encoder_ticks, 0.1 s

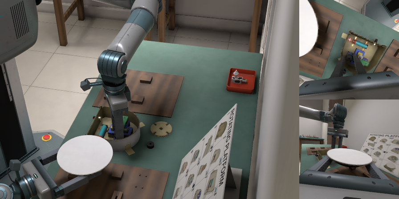R joints 55 59 -75 90 -1 43 -112, 657 -204 97, 31 95 0, 95 -31 0, 114. L joints 93 11 -98 86 -86 83 130, 621 -25 54, 0 0 -100, -82 57 0, 33. Torso joints 620. Base. Camera 1410 -852 1093, -48 61 -63, 79 61 -2
2678,2714,1197,3068,2032,2540,770,114,3111,2175,938,3030,1065,2995,3525,33,620,0,0,2048

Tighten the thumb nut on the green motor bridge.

2682,2716,1197,3072,2032,2538,775,112,3122,2174,928,3029,1077,2989,3888,0,617,0,0,2048
